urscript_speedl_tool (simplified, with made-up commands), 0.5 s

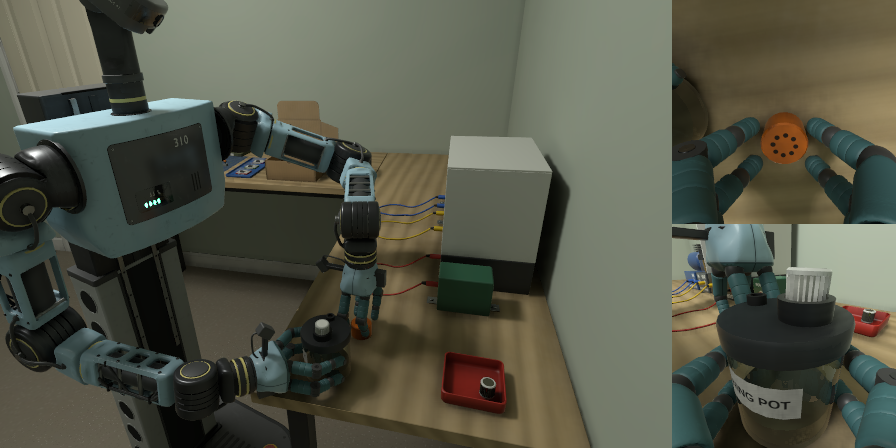R -41 524 577, 88 14 46, 46 -1 -89, 76, tips 19 -45 131, 19 47 131, -19 47 131, -19 -45 131. L 30 529 676, 0 100 0, 41 0 91, 38, tips 19 26 131, 19 -28 131, -19 -27 131, -19 27 131. Base. Camera 1364, -2 42 91, 100 4 0

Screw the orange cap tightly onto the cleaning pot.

right: speedl(in_tool([0.000, 0.000, 0.000, 0.00, 0.00, 0.00]), a=5)
right: rq_move(116)
right: set_thumb([0.000, 0.000, 0.000])
right: set_index([0.000, -0.002, 0.000])
right: set_middle([0.000, -0.002, 0.000])
right: set_ring([0.000, 0.000, 0.000])
left: speedl(in_tool([0.000, -0.001, 0.010, 0.00, 0.00, 0.00]), a=5)
left: rq_move(244)
left: set_thumb([0.000, -0.030, -0.012])
left: set_index([0.000, 0.044, -0.021])
left: set_middle([0.000, 0.044, -0.021])
left: set_ring([0.000, -0.045, -0.020])
set_base([0.000, 0.000, 0.000])
